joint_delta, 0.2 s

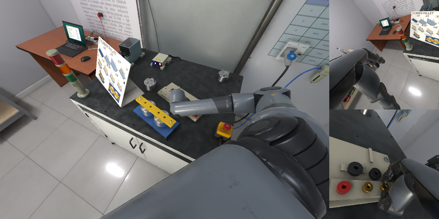R joints 24 66 -61 109 41 -102 158, 425 -390 18, -1 -2 -100, -27 -96 2, 5, tips 17 31 106, 25 61 108, 6 44 67, -13 40 60. L joints 0 93 48 120 97 -98 32, 429 392 552, 0 0 -100, -100 0 0, 96, tips 17 13 122, 29 -106 123, 6 -107 125, -18 -107 121. Torso joints 805. Base. Head -28 54. Camera 114 -35 670, 51 -28 -81, -48 -88 0

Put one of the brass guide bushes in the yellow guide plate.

R500499499498500501499495t502507497i499491496m500500498r500501497 L500501499499500501500500 B500500500
